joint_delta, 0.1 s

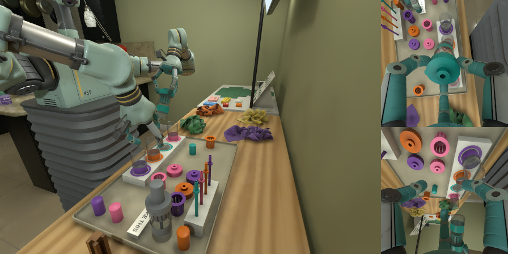R joints 120 43 -127 115 -72 53 63, 444 -128 196, -1 45 -89, -90 38 20, 70, tips 0 -43 147, 37 21 147, -37 21 147. L joints 82 46 -56 127 -104 101 -106, 380 93 283, 0 -54 -84, -93 -32 21, 53, tips 0 32 145, 31 -19 146, -30 -19 146. Torso joints 404. Base. Camera 739 -537 431, -35 85 -39, 93 37 -2

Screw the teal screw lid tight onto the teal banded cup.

R461414474481370530524501t500499499i500500500m499500500 L527441411518402567663485t500481493i468514485m529515487 B500500500
